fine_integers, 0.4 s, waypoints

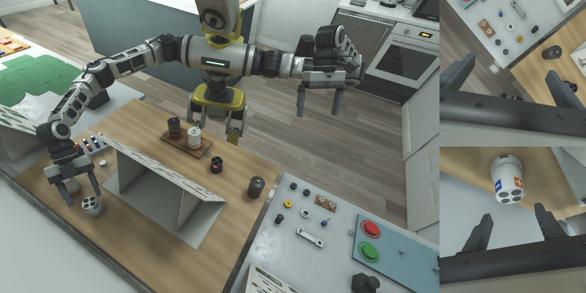R 675 -282 91, 49 42 -77, -65 76 0, 65. L 337 373 304, 45 16 -88, 34 -94 0, 110. Base. Camera 901 140 704, -65 -7 -75, -19 98 7
67452,-28182,9084,-8634,23146,3085,6540,33722,37298,30365,-29194,-5191,-7465,11000,0,0,0

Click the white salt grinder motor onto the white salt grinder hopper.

67327,-28153,5670,-8537,23169,3050,6540,33717,37293,30351,-29193,-5191,-7460,11000,-3,-1,0
